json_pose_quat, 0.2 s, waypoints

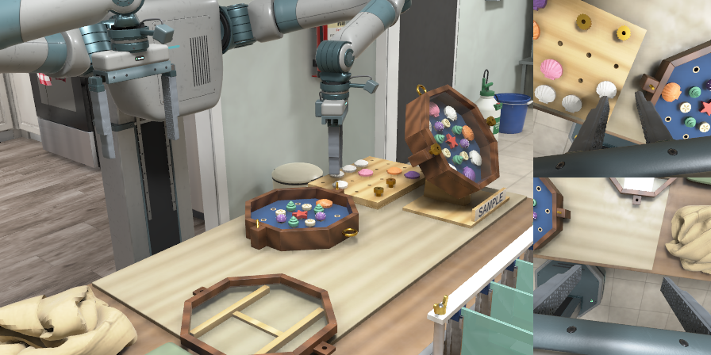R 463 -380 266, 0 0 -100, 0 -100 0, 128. L 518 113 93, 0 -1 -100, 51 -86 1, 42. Base. Camera 1359 -962 566, -66 66 -34, 72 69 -5
{"right": {"position": [0.463, -0.380, 0.266], "rotation": [0.000, -1.000, 0.000, 0.001], "gripper": 0.128}, "left": {"position": [0.518, 0.113, 0.093], "rotation": [0.003, 0.964, 0.266, 0.000], "gripper": 0.042}, "base": [0.000, 0.000, 0.000]}

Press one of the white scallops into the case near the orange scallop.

{"left": {"position": [0.508, 0.139, 0.078], "rotation": [-0.001, 0.998, 0.056, 0.001]}}
